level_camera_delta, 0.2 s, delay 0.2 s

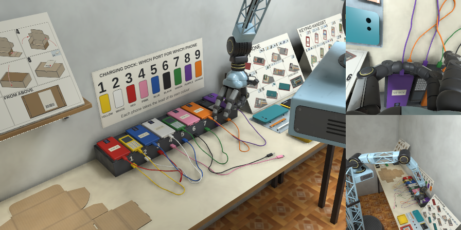R 221 747 1376, -6 99 -14, -73 -14 -67, 0, tips 0 -13 158, 30 107 170, 0 7 160, -30 106 171. Base. Camera 822, -4 48 88, 100 8 0

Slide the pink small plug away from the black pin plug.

R510481484501506500515t500493499i500518487m500511500r500518486 B500500500
